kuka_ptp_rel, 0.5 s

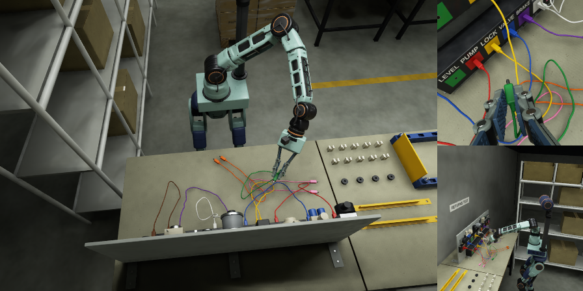R joints -89 51 -68 105 15 36 60, 540 217 171, 53 -36 -77, -55 -83 0, 13. Torso joints 377. Base. Camera 993 -42 1164, -53 2 -85, 9 100 -3

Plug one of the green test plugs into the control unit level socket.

PTP_REL {A1 25.58, A2 -11.06, A3 25.67, A4 -1.65, A5 -0.62, A6 -22.19, A7 -35.45}
GRIP(0.0)
SET_torso({t1 -0.8})
